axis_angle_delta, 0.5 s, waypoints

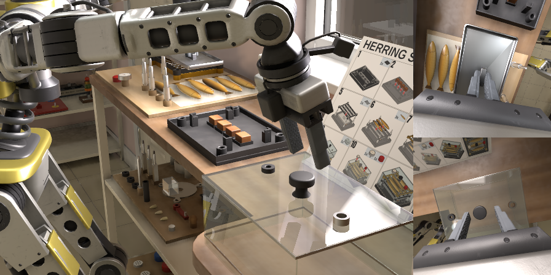R 537 -537 203, 28 12 -95, 39 -92 0, 55. L 389 351 143, 8 -19 -98, -92 -40 0, 11. Base. Camera 365 -1313 539, 3 93 -37, 100 -5 -3

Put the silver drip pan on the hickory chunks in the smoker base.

right position: -0.1 0.0 0.0; rotation: 0.87 -0.42 -0.26 0.1
left position: 4.9 -19.4 -2.5; rotation: -0.55 0.22 -0.81 0.6; gripper: 0.0
base: 0.0 0.0 0.0
